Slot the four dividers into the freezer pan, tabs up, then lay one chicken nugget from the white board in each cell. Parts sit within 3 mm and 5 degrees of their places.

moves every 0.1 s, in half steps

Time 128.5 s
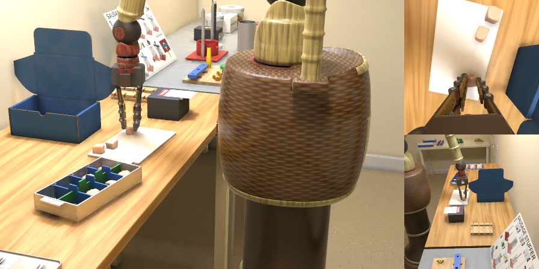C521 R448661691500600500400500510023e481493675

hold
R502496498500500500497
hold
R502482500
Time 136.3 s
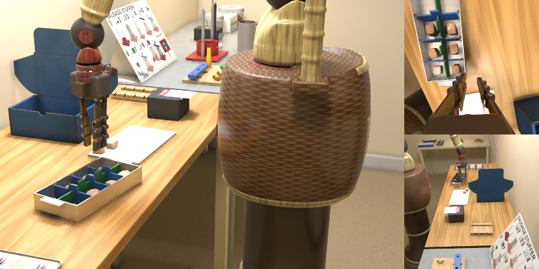C521 R432650629500600500414501551029e478486634

R523498614502502502500
R521500614502502500500
R522504608502502500500
R520512596502502500500
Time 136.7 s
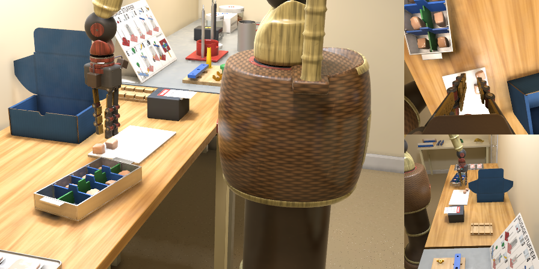C521 R436651652500600500415500552029e480486648

R516520576502502500500
R508524543
R503522516
R502512500
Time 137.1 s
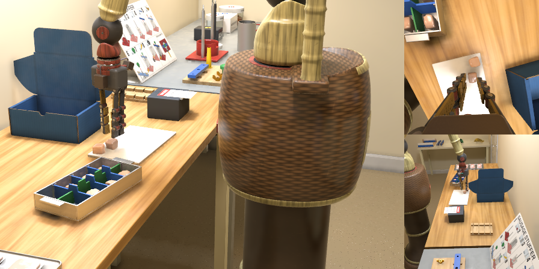C521 R438656662500600500415501553029e478489655

R502502498
R502498500
hold
hold
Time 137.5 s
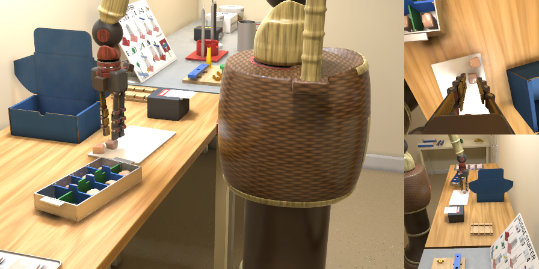C521 R438656662500600501415500553029e478490655

hold
R498506502500500500506
R499514504
R501520504
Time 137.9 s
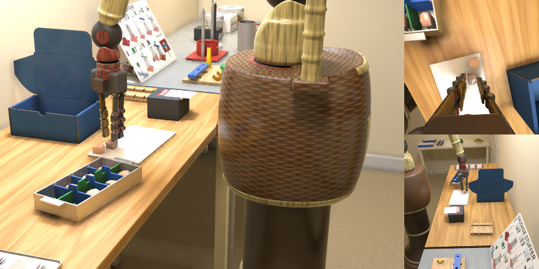C521 R438658662500600501415500553029e477491655

R503518504
R502510502
hold
hold
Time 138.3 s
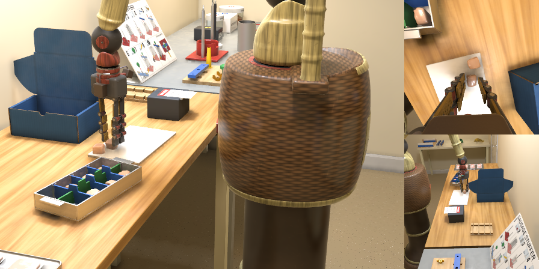C521 R438661663500600501415500553035e475494655

hold
hold
hold
R502496502500500500488
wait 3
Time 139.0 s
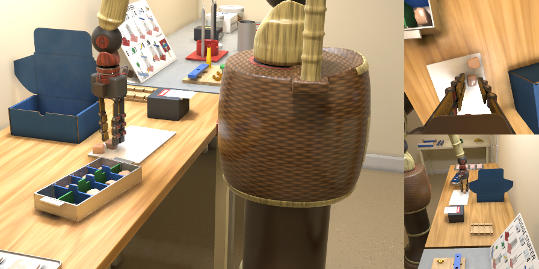C521 R438661663500600501415500553032e475493655

hold
hold
R502484500
R502456500
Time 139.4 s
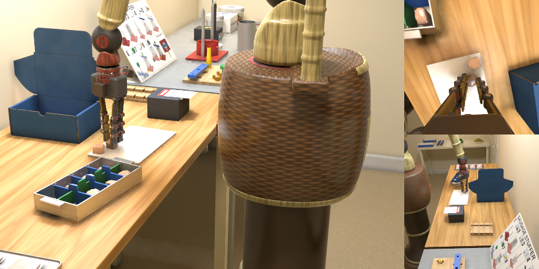C521 R438660662501600501415500553023e476493655

R500432488
R500422465
R498434435500498500500
R495458409
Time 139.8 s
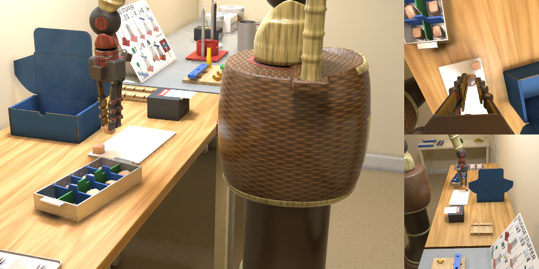C521 R437646656500600501415499552023e483482649

R494482393
R491494388
R491498388498498500500
R493498387
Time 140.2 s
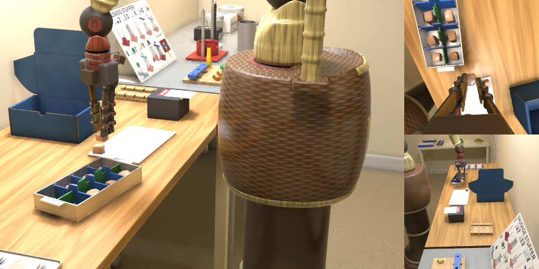C521 R435644633500600502414499552023e483481636

R495498387
R495498387
R493498387
R493498387498498500500
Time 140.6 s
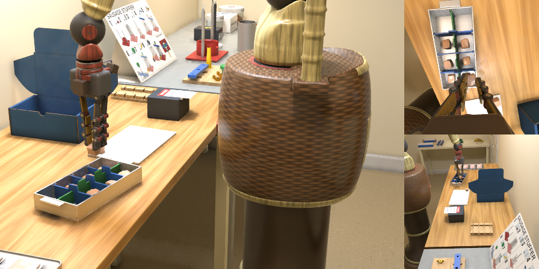C521 R433644610500600502414499551023e483483622

R493498387
R493498387
R493498387
R493500387496498501500
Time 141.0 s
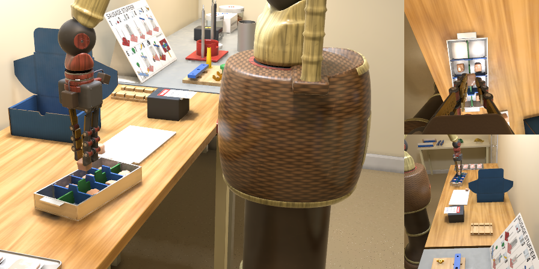C521 R431645586500600502414499550023e483486609

R495504395
R495510405
R495516432
R498522468
